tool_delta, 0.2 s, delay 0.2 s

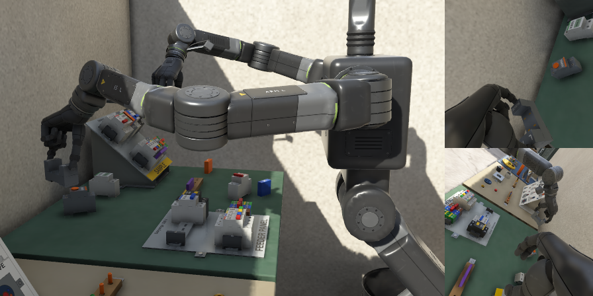R -151 174 1306, 0 100 0, -34 0 -94, 52, tips 15 13 124, 24 80 126, 6 80 125, -10 40 66, -21 39 60. L -370 265 965, -20 95 -24, 77 0 -63, 54, tips 15 0 124, 15 -93 125, 6 -44 63, -10 -41 56, -22 -41 51. Base. Camera 458, 0 23 97, 100 -1 0

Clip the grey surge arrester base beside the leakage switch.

R501500500500500500501t500500500i500500500m500500500r500500499l500500500 L510526436512500539485t501476500i501523500m500500500r499498499l501501500
